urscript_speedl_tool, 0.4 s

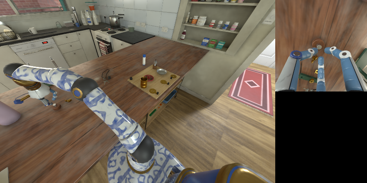R -564 475 378, -19 97 13, -50 -21 84, 22, tips 0 -19 146, 17 9 146, -17 9 146. Base. Head -46 46. Camera 556, 0 72 70, 100 0 0

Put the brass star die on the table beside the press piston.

speedl(in_tool([-0.026, 0.014, -0.040, 0.00, 0.00, 0.00]), a=5)
rq_move(208)
set_thumb([0.000, -0.003, 0.001])
set_index([0.002, 0.002, 0.000])
set_middle([-0.003, 0.002, 0.000])
set_base([0.000, 0.000, 0.000])
set_head([0.00, 0.00])
